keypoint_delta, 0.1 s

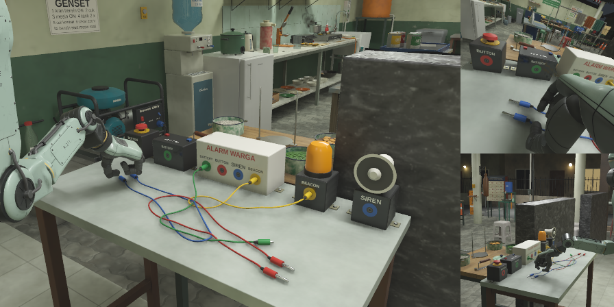R -324 488 1128, -15 95 29, 84 -3 54, 11, tips 22 35 129, 23 78 130, 8 52 89, -13 48 80. Base. Camera 524, 0 35 94, 100 0 0

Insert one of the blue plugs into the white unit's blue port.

R484515517518505495524500501i500500500m500500500r500500500 B500500500
